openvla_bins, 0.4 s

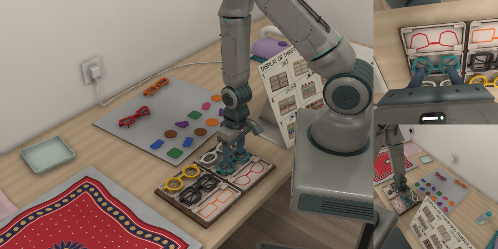R 147 95 1365, 2 81 59, -68 45 -58, 58. Base. Camera 1719, -2 -81 -59

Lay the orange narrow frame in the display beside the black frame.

88 94 159 127 116 119 135 128 128 128
